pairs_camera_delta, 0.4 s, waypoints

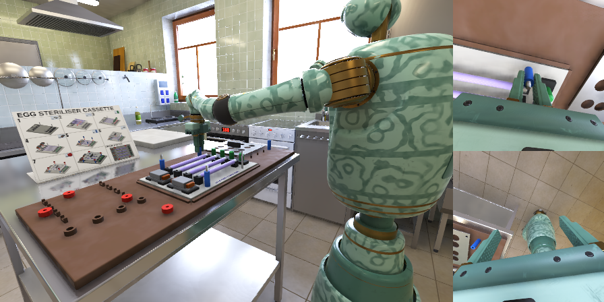R 485 -227 1226, 3 97 25, 100 -2 -2, 110. L -120 -9 987, 2 96 26, 60 -22 77, 17. Base. Camera 323, -3 -97 -26

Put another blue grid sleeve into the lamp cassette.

R: position x=+0 y=+3 z=+3 | L: position x=+0 y=+8 z=+2 rotation rx=+0.0 ry=+0.0 rz=+0.1 grip=-17 | base forward=+0 left=+0 turn_left=+0.0
